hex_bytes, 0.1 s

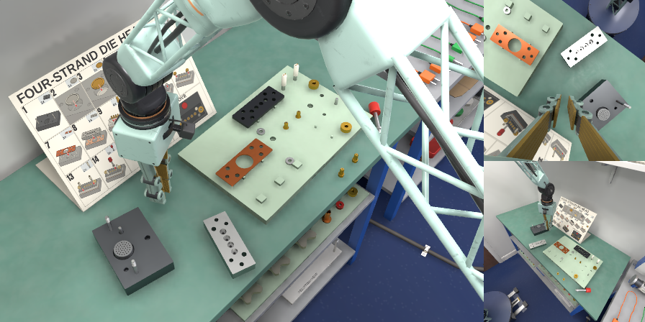R -170 946 655, -1 100 0, -28 -1 -96, 20. Camera 1041, 0 79 61, 100 0 0

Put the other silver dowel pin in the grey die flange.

8A86FA7FB800800800E33
